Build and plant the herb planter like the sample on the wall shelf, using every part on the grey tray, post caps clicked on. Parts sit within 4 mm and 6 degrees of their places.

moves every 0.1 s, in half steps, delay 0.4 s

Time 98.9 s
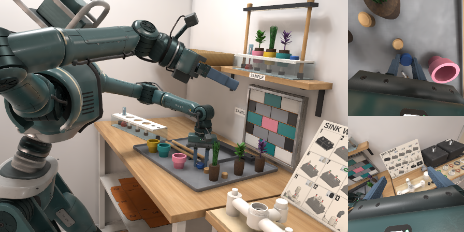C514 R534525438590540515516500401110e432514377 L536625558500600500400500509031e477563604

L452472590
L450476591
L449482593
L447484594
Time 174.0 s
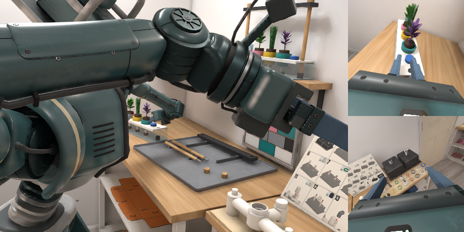C514 R554526337591540498498501400110e442514295 L483602643450542575583500556025e460545558

hold
hold
hold
hold
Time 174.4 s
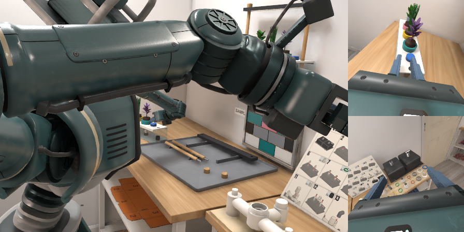C514 R559525337592540500500500400110e449514293 L483603641448542574582500557025e462545556

L512498485
L523498469
L537502452497500497500
L545508440492500496500
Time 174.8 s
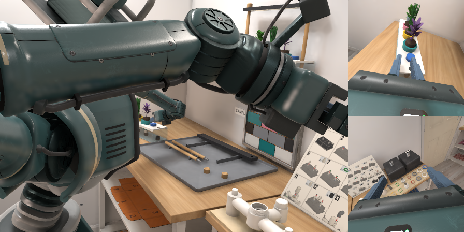C514 R559525337592540500500500400110e448514293 L483603641448542575582500557025e462545556

L554516429489500493500
L560522421487502492500
L563524418486502490500
L563524418484502491500
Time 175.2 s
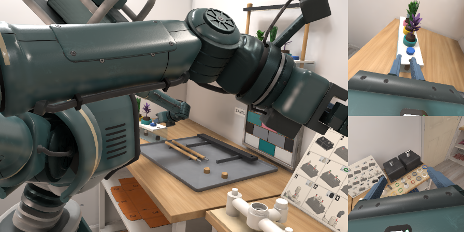C514 R559525337592540500500500400110e449514293 L489603634449544574582500557025e461545556

L563520418484500491500
L563516418484500491500
L563514418487502492500
L562512420487502492500
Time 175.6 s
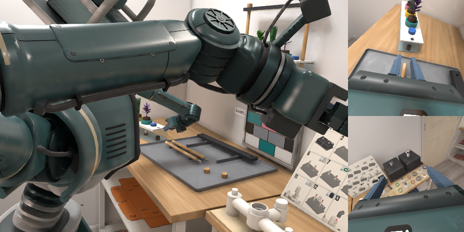C514 R559525337592540500500500400110e449514293 L504608615454556569583500555025e465546556

L554512429487502492500
L543514441489500493500
L531520460492500496500
L518524477495500497500
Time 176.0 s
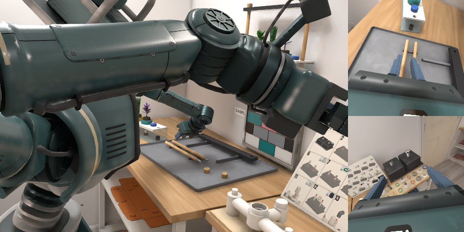C514 R559525337592540500500500400110e449514293 L516611599458564564584500554025e470546556

L508516491
hold
L500500500
hold
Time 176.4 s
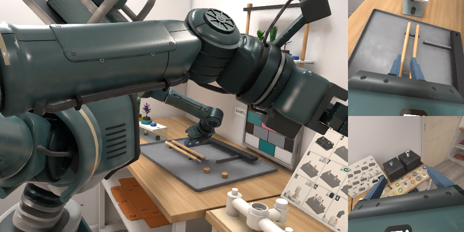C514 R559525337592540500500500400110e449514293 L525615588461570560584500554025e477547555

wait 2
L496514499
L492528496
L494538496
L497540497
L499534498
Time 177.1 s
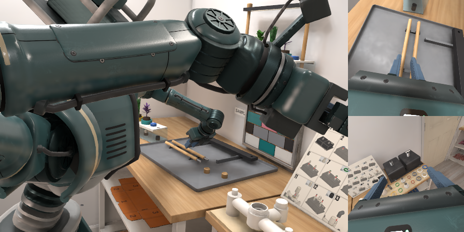C514 R559525337592540500500500400110e449514293 L525616588462571559584500554025e477547555

L500524500
hold
L500504500
hold
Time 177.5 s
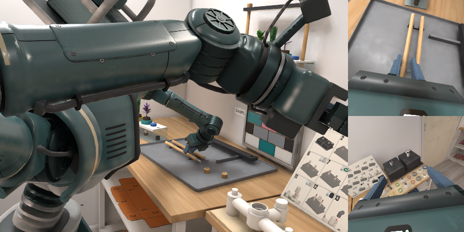C514 R559525337592540500500500400110e449514293 L524624587462571560584500554025e480549554

L500500500500500500475
hold
hold
hold
hold
